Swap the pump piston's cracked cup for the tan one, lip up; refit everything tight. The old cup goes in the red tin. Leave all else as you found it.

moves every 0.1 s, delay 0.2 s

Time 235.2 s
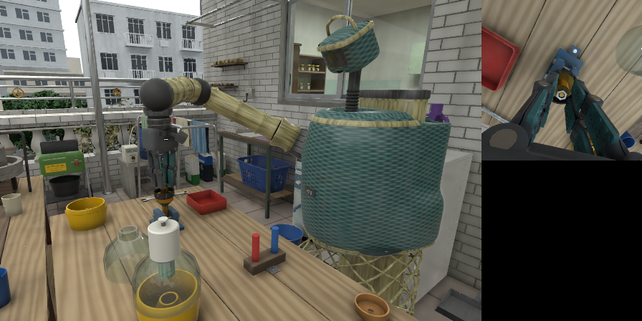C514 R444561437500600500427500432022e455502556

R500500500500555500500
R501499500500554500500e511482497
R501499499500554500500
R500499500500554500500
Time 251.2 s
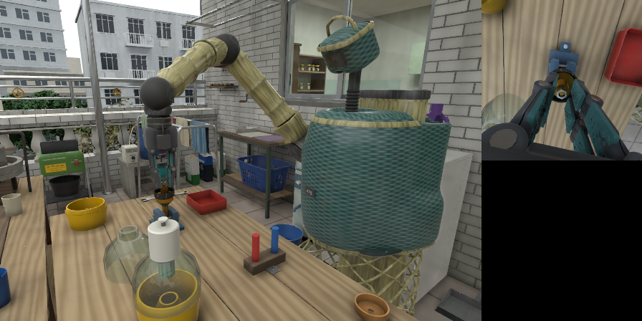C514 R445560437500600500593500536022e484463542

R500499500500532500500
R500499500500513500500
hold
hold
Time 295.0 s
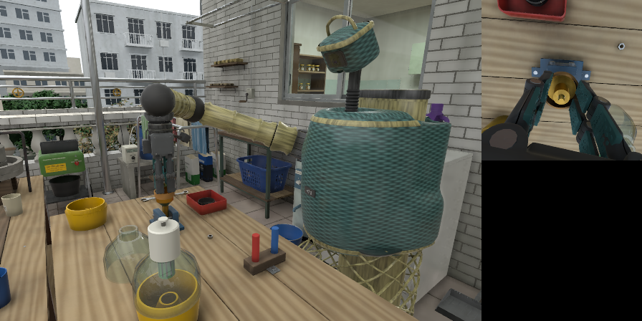C514 R445565437500600500537500407036e447521556

R511477495500501500500
R521486490
R532494483501502500500
R542498478500503500500
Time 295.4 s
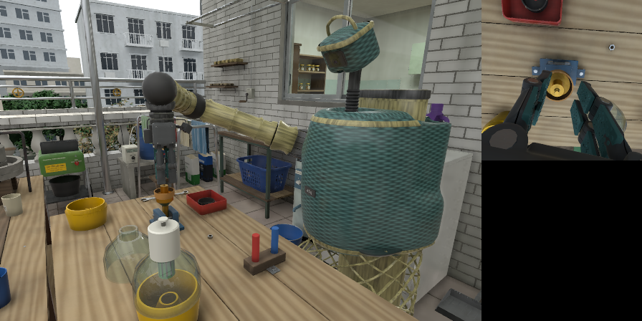C514 R448557436500600500536500407040e448518555

R547502476500503500500
R547507477500503500500
R541519479500503500500e500502474
R534531483500502499500
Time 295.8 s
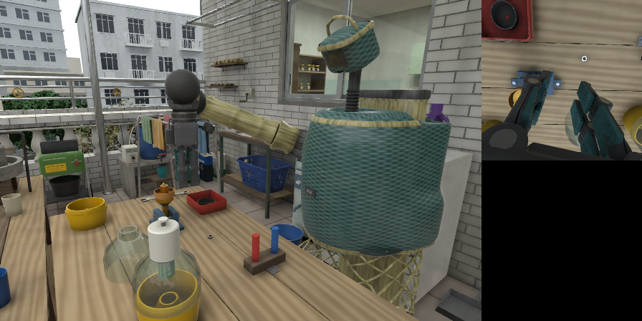C514 R465557427500600500532500405040e449513546

R521543490500501499500
R510549495
R504543498
R501532500
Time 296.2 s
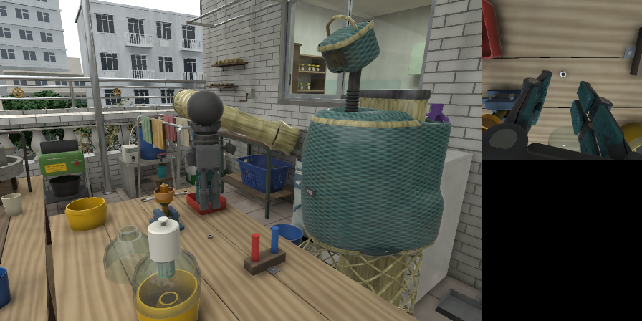C514 R477572420500600501530501405040e449516537

R501517500
R500506500
hold
hold
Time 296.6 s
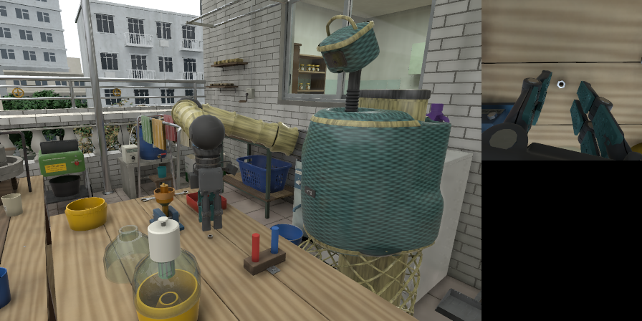C514 R478583420500600500530500405040e447522536

hold
hold
R500499500
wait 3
R500508500500501500486
R500516500
R500520500500501500500
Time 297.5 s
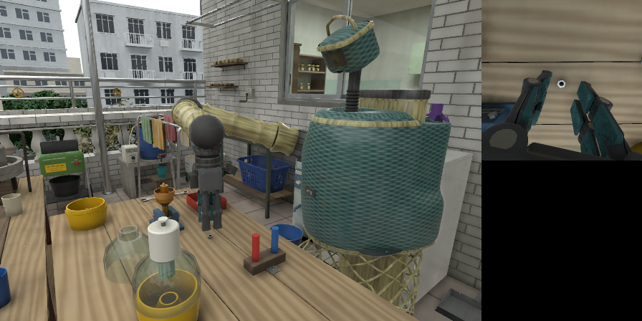C514 R478583420500600500530500405040e447522536

R501518500e497511500
R501514500e497511500
R501510500
hold
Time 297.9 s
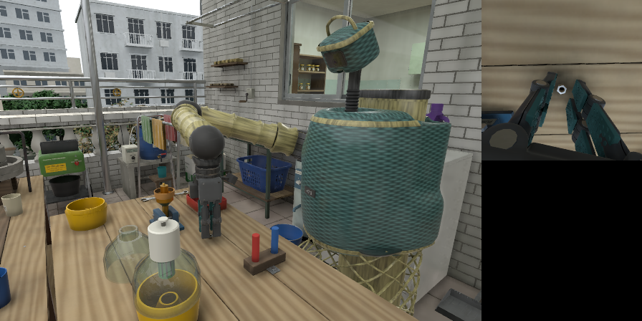C514 R478590420500600500529500404026e446526535

R501501500
R500501500
hold
hold
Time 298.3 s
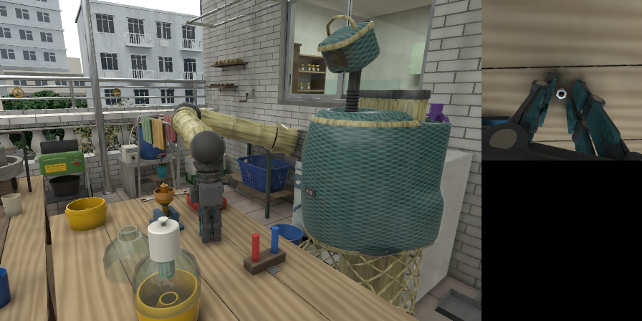C514 R478593420500600500529500404026e445528535

R500500500
R500500500500500500474
hold
hold
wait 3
